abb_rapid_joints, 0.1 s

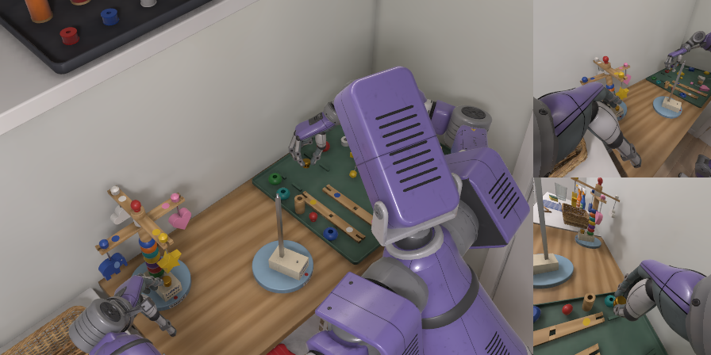R joints 72 66 -46 92 -77 59 155, 522 -276 131, -4 23 -97, 75 65 13, 14, tips 15 31 124, 24 59 125, 6 62 125, -10 43 56. L joints 103 86 -68 98 127 -73 -9, 423 323 267, -25 -43 -87, -87 50 0, 96, tips 15 12 123, 21 -106 124, 4 -106 125, -13 -107 122. Torso joints 458. Base. Camera -219 681 1344, 47 -50 -72, -77 -63 -6
T_ROB_R: MoveAbsJ [71.5,65.6,-45.8,92.0,-77.5,59.2,155.0], vmax, fine, tool0;
T_ROB_R: g_MoveTo 14.4;
T_ROB_R: Set_thumb [14.6,31.1,124.1];
T_ROB_R: Set_index [23.8,58.8,125.1];
T_ROB_R: Set_middle [6.1,62.1,124.7];
T_ROB_R: Set_ring [-9.9,42.7,55.7];
T_ROB_L: MoveAbsJ [103.5,85.9,-68.4,98.3,127.2,-72.9,-9.2], vmax, fine, tool0;
T_ROB_L: g_MoveTo 96.0;
T_ROB_L: Set_thumb [15.1,12.0,123.1];
T_ROB_L: Set_index [21.1,-105.7,124.2];
T_ROB_L: Set_middle [4.0,-106.2,125.3];
T_ROB_L: Set_ring [-12.5,-106.9,121.5];
Set_torso [458.1];
Set_base [0.0,0.0,0.0];

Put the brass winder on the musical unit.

T_ROB_R: MoveAbsJ [70.4,64.9,-45.0,90.9,-73.7,58.1,159.6], vmax, fine, tool0;
T_ROB_R: g_MoveTo 0.0;
T_ROB_R: Set_thumb [17.6,50.6,117.7];
T_ROB_R: Set_index [21.4,47.0,120.3];
T_ROB_R: Set_middle [5.7,53.8,121.0];
T_ROB_R: Set_ring [-9.9,42.6,55.8];
Set_base [-0.1,0.0,0.0];
